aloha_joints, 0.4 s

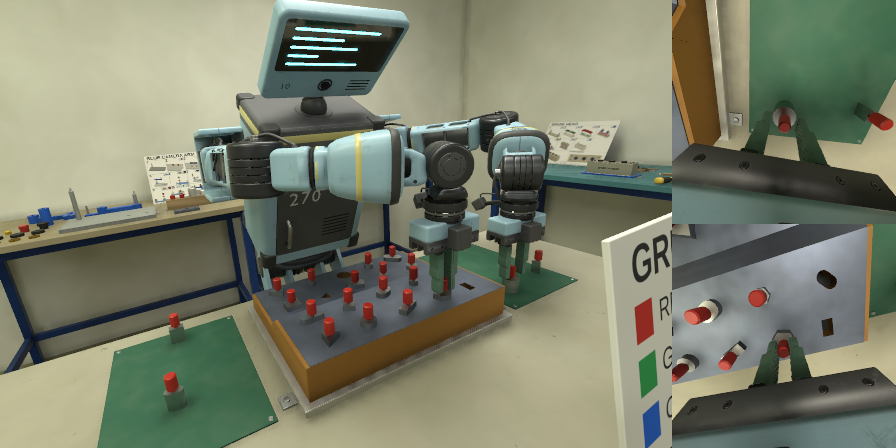R joints 118 4 -94 64 -86 88 -118, 572 7 94, 0 0 -100, 3 100 0, 15. L joints 122 39 -107 91 -85 78 -135, 549 230 49, 0 1 -100, 10 100 1, 34. Torso joints 423. Base. Camera 965 -391 378, -86 43 -29, 47 88 -7
[2.129, 0.684, -1.863, 1.584, -1.476, 1.365, -2.362, 0.31, 2.058, 0.069, -1.636, 1.119, -1.496, 1.535, -2.062, 0.14, 0.423, 0.000, 0.000, 0.000]

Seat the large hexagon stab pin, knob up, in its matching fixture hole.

[2.126, 0.684, -1.864, 1.583, -1.479, 1.361, -2.362, 0.31, 2.058, 0.069, -1.636, 1.120, -1.497, 1.535, -2.061, 0.10, 0.423, 0.000, 0.000, 0.000]
